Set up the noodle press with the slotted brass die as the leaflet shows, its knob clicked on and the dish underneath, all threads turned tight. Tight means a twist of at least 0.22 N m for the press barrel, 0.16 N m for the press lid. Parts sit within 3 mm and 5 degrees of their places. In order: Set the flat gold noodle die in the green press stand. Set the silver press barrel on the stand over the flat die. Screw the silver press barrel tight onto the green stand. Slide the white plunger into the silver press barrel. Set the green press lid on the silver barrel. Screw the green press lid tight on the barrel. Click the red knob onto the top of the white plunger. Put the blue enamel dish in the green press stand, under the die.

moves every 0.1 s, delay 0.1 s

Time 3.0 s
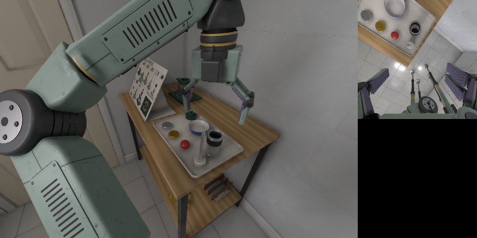C535 R523549320508600503590494458120e446537294 E502535

hold
R500498500
R500493500e500493500
R500486500e500485500
R500479499e500479500
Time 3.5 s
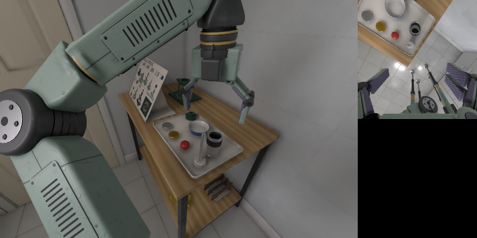C535 R523548320508600503590494458120e446537293 E502535

R500474500e501476500
R500473500e502475500
R500476500e501477500
R500479500e500479500
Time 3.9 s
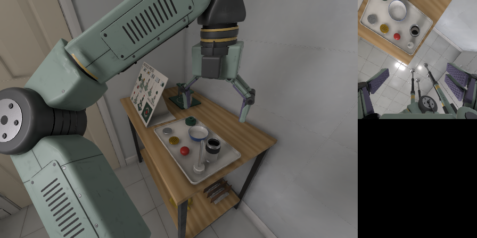C535 R523547319508600503590494458120e447536293 E502535

R500479500e500479500
R500479500e500479500
R500478500e500478500
R500480500e500479500
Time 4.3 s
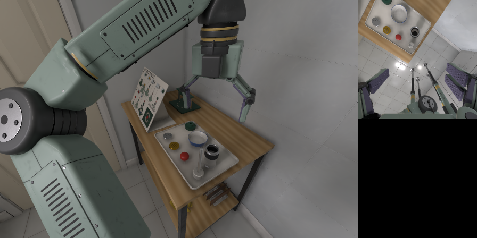C535 R523547319508600503590494458120e447536293 E502535

R500480500e500479500
R500480500e500480500
R500482500e499481500
R500488500e497485501
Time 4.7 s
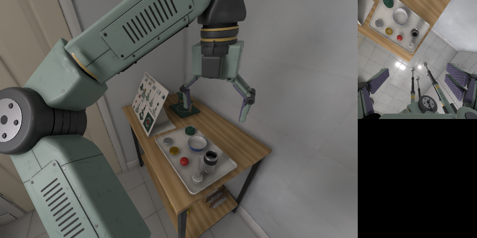C535 R523547319508600503590494458120e447536293 E502535

hold
hold
hold
hold
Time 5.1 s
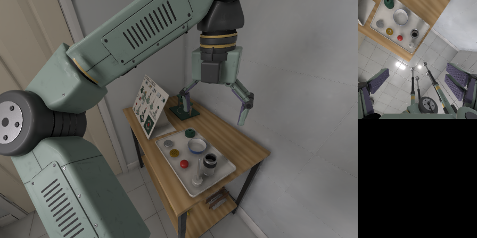C535 R523549320508600503590494458120e446537294 E502535

hold
hold
B501501499
B501503498
B502506496
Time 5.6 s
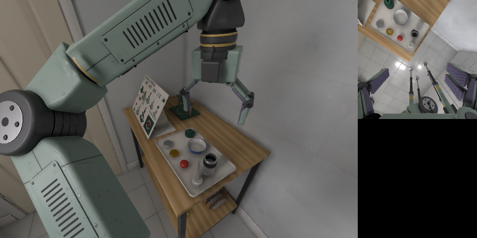C535 R523549319508600503590494458120e446537294 E502535

B503508495
B505510494
B506512492
B506514491
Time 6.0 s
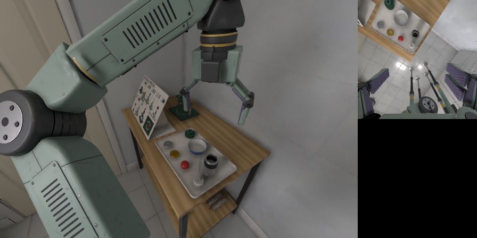C535 R523549319508600503590494458120e446537294 E502535

B507517489
B508518488
B509520487
B510522486
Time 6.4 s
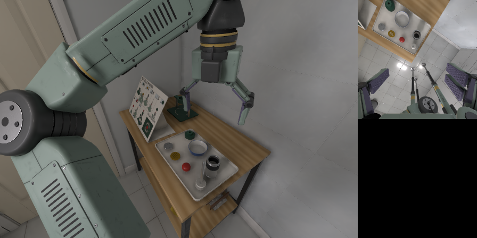C535 R523549319508600503590494458120e446537294 E502535

B510524484
B511527483
B512528482
B514530480
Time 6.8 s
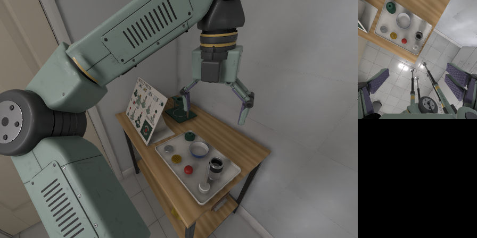C535 R523549320508600503590494458120e446537294 E502535

B514531479
B515533479
B515534478
B517536476
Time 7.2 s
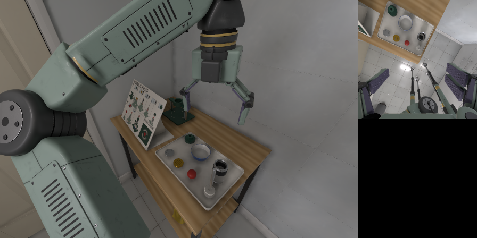C535 R523549319508600503590494458120e446537294 E502535

B517538475
B518539475
B518540474
B518541473
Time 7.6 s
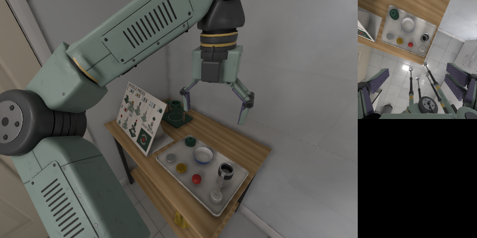C535 R523549320508600503590494458120e446537294 E502535

B518541473
B519542472
B520544471
B521544471
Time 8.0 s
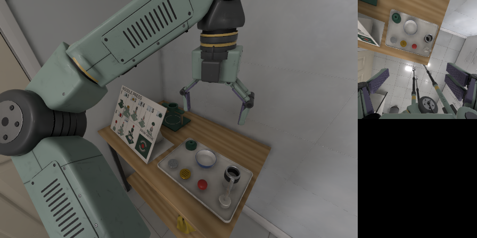C535 R523549319508600503590494458120e446537294 E502535

B521545471
B521546470
B521546470
B521546470
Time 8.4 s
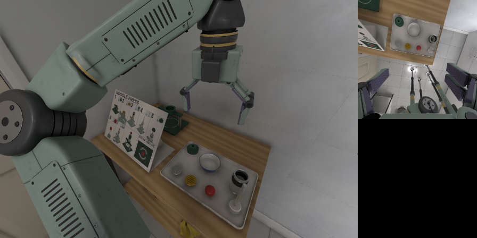C535 R523549320508600503590494458120e446537294 E502535

B521546470
B521546470
B522547469
B522547469
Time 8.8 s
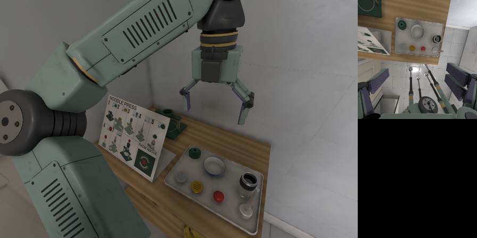C535 R523549319508600503590494458120e446537294 E502535

B521546470
B520546470
B521546469
B521546470
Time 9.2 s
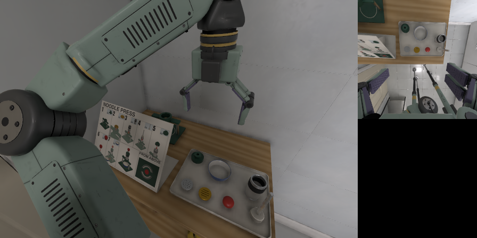C535 R523549320508600503590494458120e446537294 E502535

B520545471
B519543472
B520543472
B519541473
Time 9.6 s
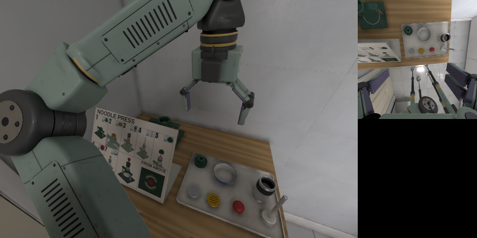C535 R523549320508600503590494458120e446537294 E502535

B519541473
B518539474
B517538475
B517538475
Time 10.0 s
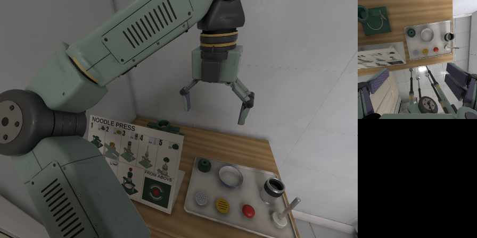C535 R523549319508600503590494458120e446537294 E502535

B517537476
B516536477
B515533478
B514531479
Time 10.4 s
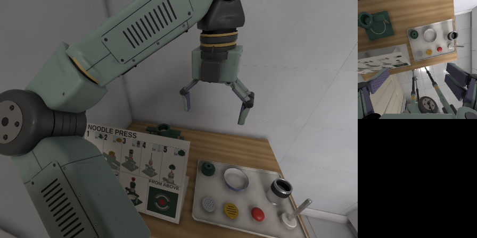C535 R523549319508600503590494458120e446537294 E502535

B513530480
B512529482
B512527483
B511525484
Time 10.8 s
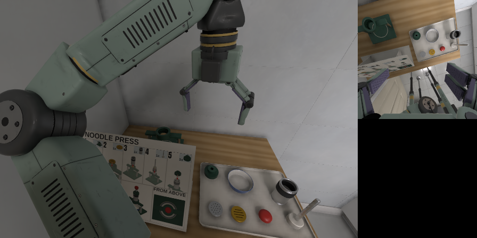C535 R523549320508600503590494458120e446537294 E502535

B510522485
B509520487
B508519488
B507517489
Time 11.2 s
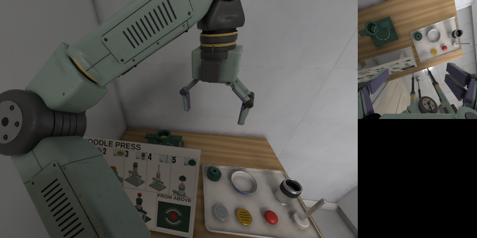C535 R523549319508600503590494458120e446537294 E502535

B506515490
B506512492
B505510493
B504508495
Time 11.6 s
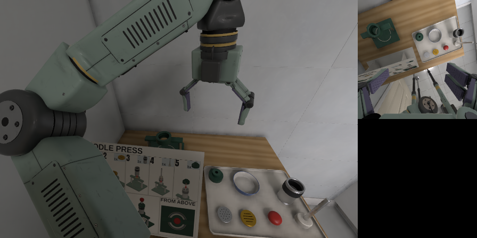C535 R523549319508600503590494458120e446537294 E502535

B502506496
B501504498
hold
hold
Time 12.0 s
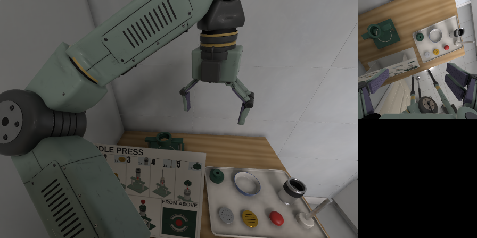C535 R523549319508600503590494458120e446537294 E502535

hold
E493503
E470513
E439526
E412537
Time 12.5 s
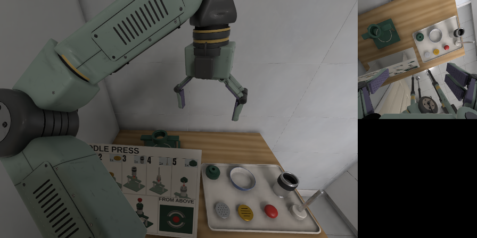C537 R514548321508600504594494467120e440536288 E497537

E402541
E415535
E446522
hold
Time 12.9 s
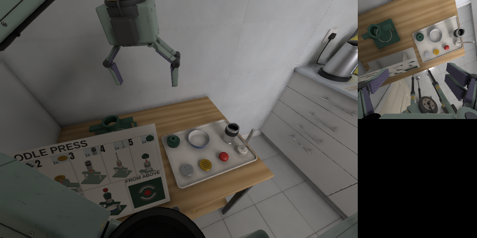C546 R478544320506600506600494503120e421532262 E476546

hold
hold
hold
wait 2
R507504501505497500460
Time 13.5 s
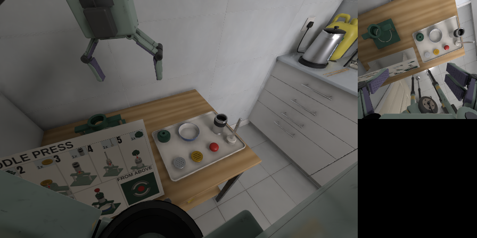C547 R475544319506600507600494506120e420532260 E474547

R514511502511494500460
R522522504517490500460
R527532505520487499460
R531541505520484497464e492509483
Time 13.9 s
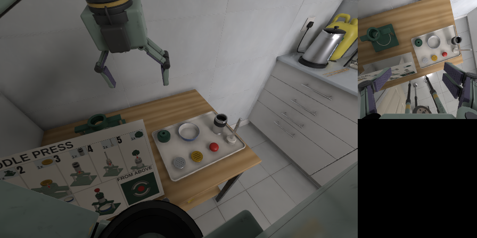C547 R482550321504597525598492516104e418533253 E474547

R532544505518483494500e490518502
R531545505514483492500e491524522
R530545505508483490500e495521533
R530546503502483490500e502514538
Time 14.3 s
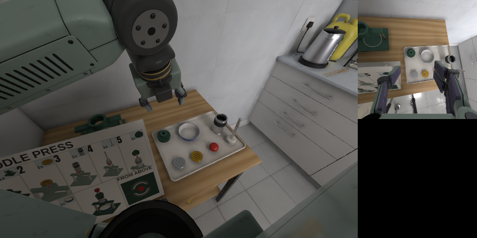C547 R495569323501588547590479537073e415540260 E474547

R530546501496483490500e508512545
R528546501491484491500e512515551
R527547500487485493500e516514552
R526549499483486495500e520509547
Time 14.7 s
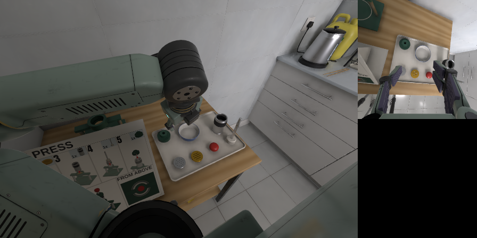C547 R508589324502591541575472560073e420546280 E474547

R525550498481487496500e522506541
R522550497481488498500e522508538
R520550497482490499500
R516547498485493500500
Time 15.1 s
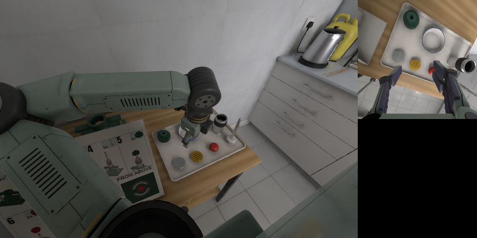C547 R518611323501599514561488579073e430550297 E474547

R512544498489495500500
R506535499494497500500
R502524500497499500500
R501512500
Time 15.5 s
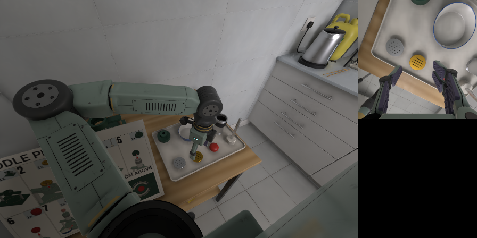C547 R522628322499600500555500583073e435556305 E474547

hold
hold
hold
hold
Re501490497
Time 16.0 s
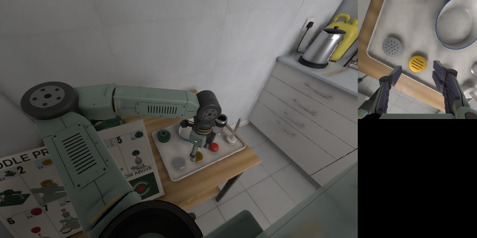C547 R522630322500600499555501583073e435556305 E474547

Re504477494
Re507470493
Re508469492
Re506478494
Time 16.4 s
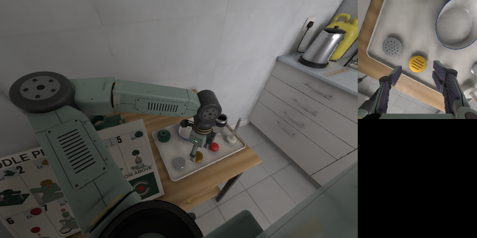C547 R522630322500600500555500583073e438545303 E474547

hold
hold
hold
R500506500500500500496e498508503
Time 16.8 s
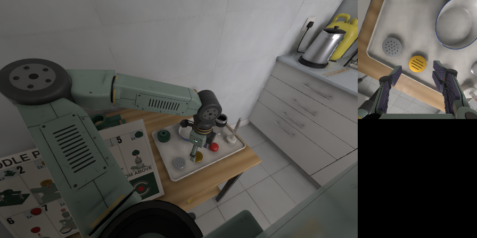C547 R522630322500600500555500583073e438543302 E474547

R500512500e497515506
R500515500e496518507
R500513500e496516506
R500510500e498513505
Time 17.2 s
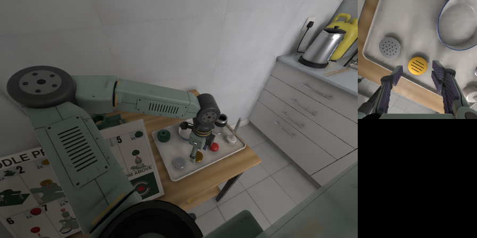C547 R522635322500600499555501583069e437549305 E474547

R500508500501500500500e500507503
Re500502501
R500501500
hold
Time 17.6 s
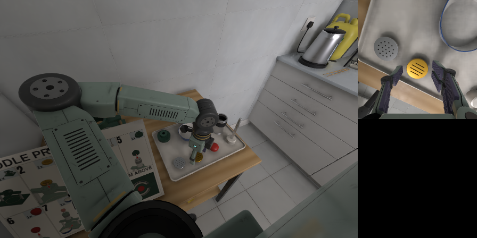C547 R522638322500600500555500583069e437551305 E474547

hold
R500500500500500500460
R500500500500500500460
R500500500500500500460
R500500500500500500460
